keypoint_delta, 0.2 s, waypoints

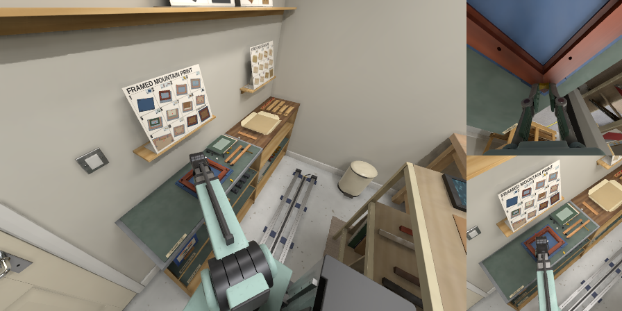R -171 789 556, 3 98 -17, 98 0 20, 17. Base. Head -56 42. Camera 841, 0 67 74, 100 0 0

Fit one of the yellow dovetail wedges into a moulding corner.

R500501500487500497513500503 B500500500
